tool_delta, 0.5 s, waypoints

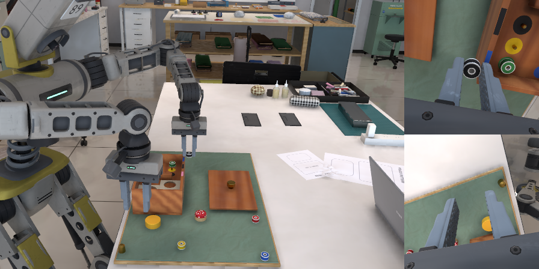R -131 490 705, 0 100 0, -99 0 13, 34. L -27 573 1131, 1 100 1, -100 1 -1, 20. Base. Camera 693, 1 41 91, 100 -3 0

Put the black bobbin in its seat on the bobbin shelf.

R500500500500500500500 L551553498499500500494
